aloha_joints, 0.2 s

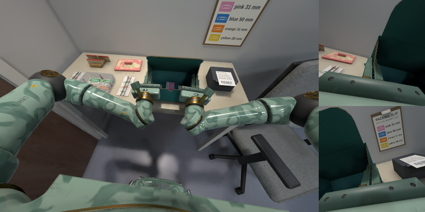R joints 90 27 -114 117 16 -128 -22, 585 -101 116, 99 -5 11, -4 -100 -5, 2. L joints 90 27 -114 117 15 -127 -24, 586 103 113, 99 4 10, 4 -100 3, 2. Torso joints 194. Base. Camera 202 8 434, 56 7 -83, 12 -99 0
[1.562, 0.479, -1.981, 2.044, 0.257, -2.214, -0.423, 0.02, 1.579, 0.465, -1.994, 2.045, 0.288, -2.243, -0.381, 0.02, 0.194, 0.000, 0.000, 0.000]

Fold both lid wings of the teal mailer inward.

[1.569, 0.473, -2.026, 2.032, 0.238, -2.188, -0.397, 0.00, 1.583, 0.460, -2.028, 2.029, 0.262, -2.207, -0.373, 0.00, 0.194, 0.000, 0.000, 0.000]
